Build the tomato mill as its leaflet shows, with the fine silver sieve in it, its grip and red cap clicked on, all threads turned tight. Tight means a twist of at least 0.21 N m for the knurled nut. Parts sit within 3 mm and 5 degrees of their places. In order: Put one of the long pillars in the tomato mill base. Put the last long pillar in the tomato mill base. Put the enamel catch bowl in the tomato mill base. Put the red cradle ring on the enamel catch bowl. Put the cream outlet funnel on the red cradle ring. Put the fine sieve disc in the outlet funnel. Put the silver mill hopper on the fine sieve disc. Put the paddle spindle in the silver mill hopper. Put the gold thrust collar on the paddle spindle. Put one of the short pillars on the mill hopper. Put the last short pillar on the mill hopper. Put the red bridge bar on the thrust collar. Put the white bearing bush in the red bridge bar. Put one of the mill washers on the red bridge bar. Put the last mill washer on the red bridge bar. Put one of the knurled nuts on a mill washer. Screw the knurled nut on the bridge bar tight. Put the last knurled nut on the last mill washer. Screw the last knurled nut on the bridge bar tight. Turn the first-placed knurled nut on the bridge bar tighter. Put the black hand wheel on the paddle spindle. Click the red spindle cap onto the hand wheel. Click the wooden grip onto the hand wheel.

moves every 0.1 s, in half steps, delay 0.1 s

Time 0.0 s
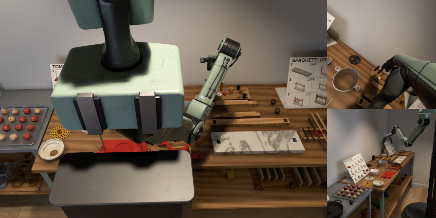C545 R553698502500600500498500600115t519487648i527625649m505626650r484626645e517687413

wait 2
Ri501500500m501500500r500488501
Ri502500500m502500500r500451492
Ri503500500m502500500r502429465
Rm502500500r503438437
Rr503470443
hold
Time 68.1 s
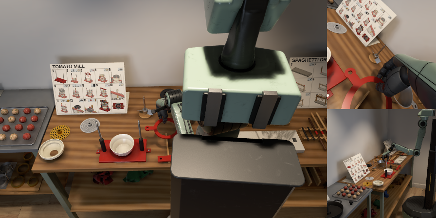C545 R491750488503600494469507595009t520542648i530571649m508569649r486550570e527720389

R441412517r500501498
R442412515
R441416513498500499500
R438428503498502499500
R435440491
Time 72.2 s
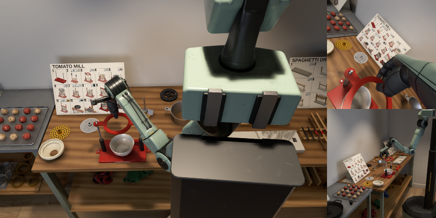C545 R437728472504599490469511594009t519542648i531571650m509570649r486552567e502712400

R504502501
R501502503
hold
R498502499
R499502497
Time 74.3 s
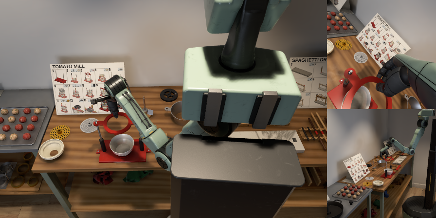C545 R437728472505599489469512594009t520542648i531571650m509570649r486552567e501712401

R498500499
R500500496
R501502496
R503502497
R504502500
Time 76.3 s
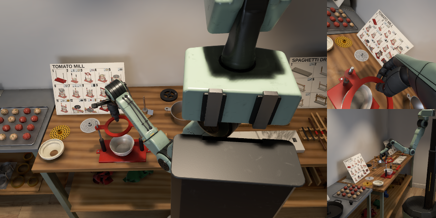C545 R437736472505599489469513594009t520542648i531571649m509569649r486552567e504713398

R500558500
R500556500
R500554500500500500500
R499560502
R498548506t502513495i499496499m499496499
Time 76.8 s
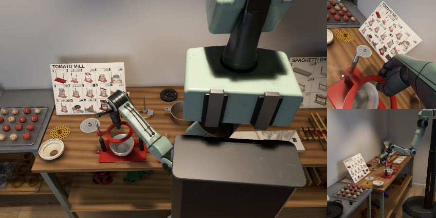C545 R437752471506599487469514594000t519552645i530564647m508563646r486552567e507715395

R500530504
R502514501
Ri499495498m500495498
Rt502513495
hold
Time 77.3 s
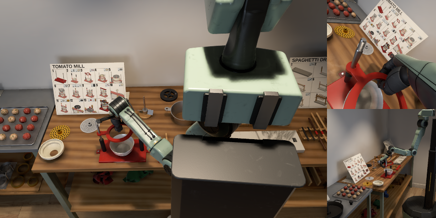C545 R437757472506599488468513594000t520553645i529564648m507562647r486553567e508715394

Rt501506498i500498500m500499500r500500499
Ri500499500
Rt501501500i500502501m500503501r500499502
Rt500489502i501510501m500511502r500497506
Rt499480503i501513501m500515502r500497509
Rt499478502i501515501m501517502
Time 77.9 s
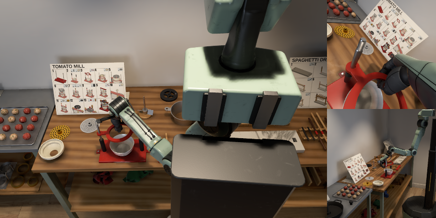C545 R437757472506599488469513594003t520547647i530570649m508569648r486551568e508715395

Rt499486501r500499508
R501508496t500494500r500499507
Rm500502500r500499507
Rr500500508
Rr500500509
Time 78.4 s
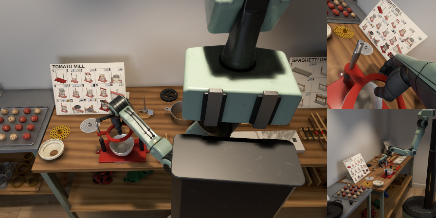C545 R437757473506599487468514594034t519529648i531582650m508583650r486549578e508715395

Rr501499508
hold
Rr501498502
Rr500498501
Rr500498501
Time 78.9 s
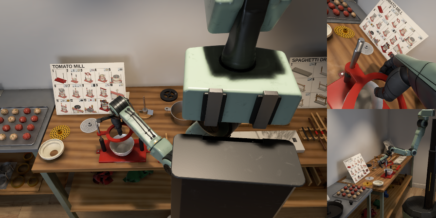C545 R437758473505599487468514594034t519529648i531582650m508583650r487549585e508715395

R500500496t500499500i500502500m500501500r500498500
R496484499t500495500i500506500m500505500r500499501
R492464503t500492500i500509500m500508500r500499500
R465458518502496501500t500489500i500510500m500511500r500500496
R430464534504490501500t500489500i500511500m500511500r500501495
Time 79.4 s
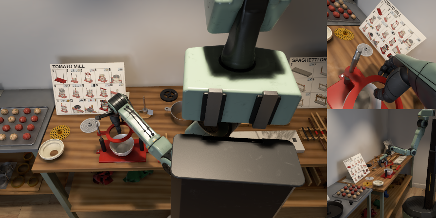C545 R433752474505599488467513593049t519522648i531591650m508591650r487548585e504714398

R413468540504488501500t500488500i500511500m500511500r500501495
R404468539503488503500t503492500i500511500m500511500
R390458533506488507500t512501501i500511500m500511500
R372456528506490507500t522507504i500511500m500511500
R376482502501490498500t516502502i500511500m500511500
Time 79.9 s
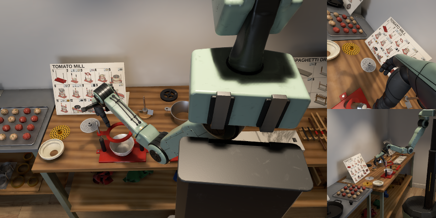C545 R409743482503600492454509589088t519500648i531608650m508608650r487549580e488703408

R396486473502488501500t502493501i500511500m500511500
R412472456505486504500t498490500i500511500m500511500
R418470447505486504500t497490499i499506501m500511500
R410476451504484506500i500504500
R400486455503484503500t499497499i500503499
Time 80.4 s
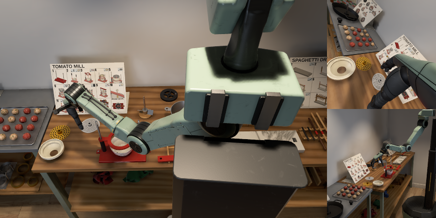C545 R382737471503600496442505582115t520488648i531622650m509625650r487549580e472693408

R399488457503484503500
R405480453504484506500
R410476451504486506500
R414478452505486504500
R430492465503488503500
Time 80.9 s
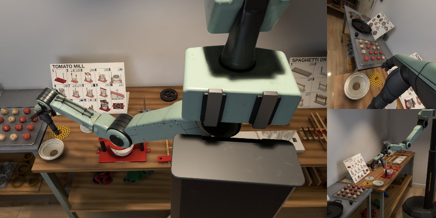C545 R357733460502600499432502573115t520487647i531625649m509626650r487549580e459681406

R453506479501492503500
R478508491
hold
hold
hold
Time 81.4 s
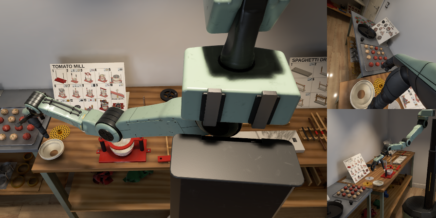C545 R348733456501600500428501570115t520487647i531625649m509626650r487549580e452672405

hold
hold
hold
R500500500
hold
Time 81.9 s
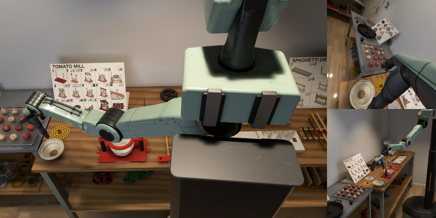C545 R348734456501600500428501570115t520487647i531625649m509626650r487549580e452672405

hold
hold
R500502500
R500508500e502512501
R500520500e502524501
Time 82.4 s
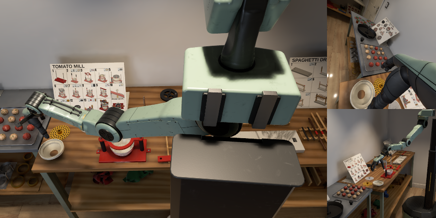C545 R348734456501600500428501570115t520487647i531625649m509626650r487549580e452672405

R500534500e503536499
R500544500e502542501
R500554500e502544501
R500554500e500544500
R500544500e502544501
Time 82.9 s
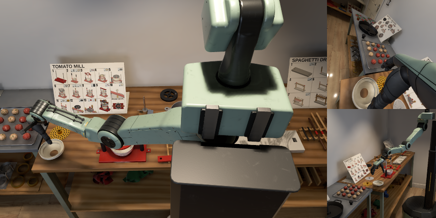C545 R348746456501600500428501570115t520487647i531625649m509626650r487549580e452682405

R502542501e503546499
R502544501e502546501
R500546500e502544501
R500544500e500544500
R500540500e503546499
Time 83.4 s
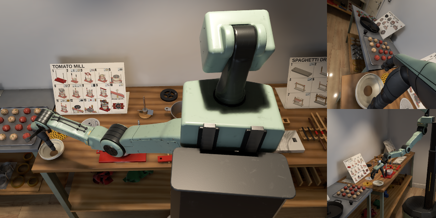C545 R348760456500600500428500570115t520487647i531625649m509626650r487549580e452696405

R500536500e503546499
R500528500e503542499
R500514500
hold
hold
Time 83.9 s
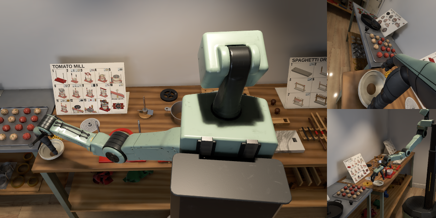C545 R348766456500600500428500570115t520487647i531625649m509626650r487549580e452705405

hold
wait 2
R501500498
R503500497501498503500
hold
hold
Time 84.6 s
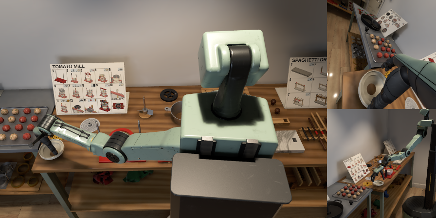C545 R348766456500600500428499569115t520487647i531625649m509626650r487549580e453706405

R500500500
hold
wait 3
R501498498
R503498499
R503500499
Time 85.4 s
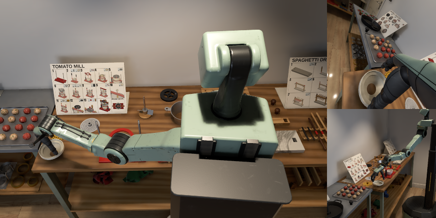C545 R348766456499600500428499569115t520487647i531625649m509626650r487549580e453707405

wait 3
Ri500501500
Rt500494498i499508497m499504498r500500504
Rt500484492i498519489m499512492r498506524
Rt500475484i497524482m498523484r496543552
Rt500476482i497521482m497524482r496588546
Rt499485487i498511489m498515487r499595521
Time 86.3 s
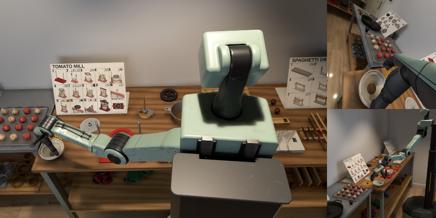C545 R348766456499600500428499569115t520467637i528646636m507642639r484567621e453707405

Rt498493493i499507493m499509491r501562495
Rt498497496i500503496r502525490
Rt501499498r500513492
R500504500t501503501i500495505m500497504r500502502
R502518501t501507506i500491509m500492508r500495506
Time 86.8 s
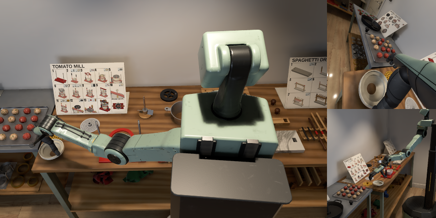C545 R348766456499600500428499569115t519456626i527655626m505655627r484653625e453707405

R502530501t500510509i500488511m500489510r500489510
R502532501t500511510i500488510m500488510r500489509
R500526500t500512509i500494505m500494505r500495504
R500520500i500495504m500495504r500496503
R500512500500500500500t501502502i500497501m500499500
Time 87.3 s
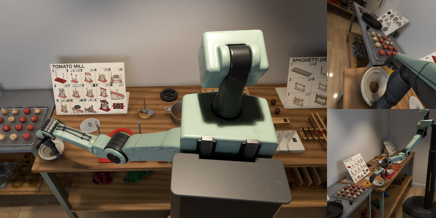C545 R349773456500600500428500569115t519471639i527641640m506642640r484641636e453706405

R500506500t500491494i500498501m500499500r499500500
Rt500494496m500498501r500499501
Rt500500499
Rt500504501r500499501
Rt500504502
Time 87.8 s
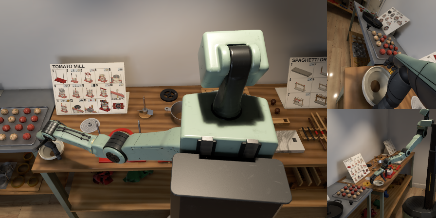C545 R349775456500600500428500569115t520468637i527639641m506639641r484640637e452705405

Rt500506504i500498502m500498502r500498501
Rt500508505i500494504m500495504r500494504
Rt500511507i500491506m500491506r500491506
Rt500510506i500489506m500489506r500489507
Ri500489505m500488504r500489504
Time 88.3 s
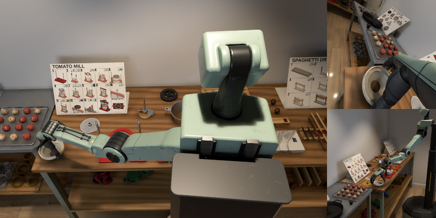C545 R349775456500600500428500569115t519482645i527631646m506630647r484631643e452705405

Rt500506503i500488504m500489503r500489502
Rt500507502i500489502m500489501r500489501
Rt500505502i500502500m500498501r500497500
Rt500514504i500502500m500499501
Rt500521505i500497501m500497501r500502500
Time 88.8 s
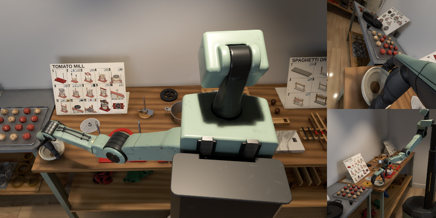C545 R348774456500600500428500569115t520486647i527626649m506624650r484620645e452705405

R502496501t500520504i500491502m500494500
R504480501i500490502m500491500r500499500
R510462506500502500500t500518504
R532460517500506500500t500520505i499493502
R553468528498510499500m500494501
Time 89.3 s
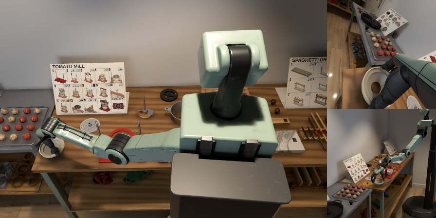C545 R352768458499600500429499571115t519486647i527622650m505622650r484619645e456710405

R567470536499512497500
R578466542501512498500
R585462545500514500500
R588460549498514499500
R588460549499514497500
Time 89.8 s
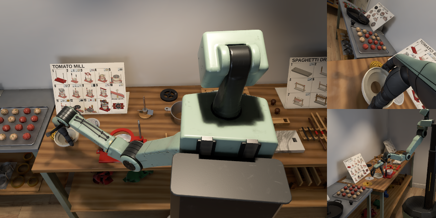C545 R374758469499600500439499579115t519487647i527623650m505623650r484619645e469723407

R588462549499516497500
R588462549499516497500
R587460550499514497500
R586460548499514497500
R588462544501514498500
